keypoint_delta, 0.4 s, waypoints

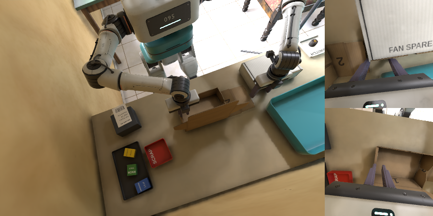R -27 763 266, 0 100 0, 96 0 30, 22. L 354 823 373, 0 100 0, 96 0 29, 69. Base. Camera 846, -16 92 36, 99 17 0

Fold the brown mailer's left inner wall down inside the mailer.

R498513498507501503498500500 L495514497500500499500499499 B500500500
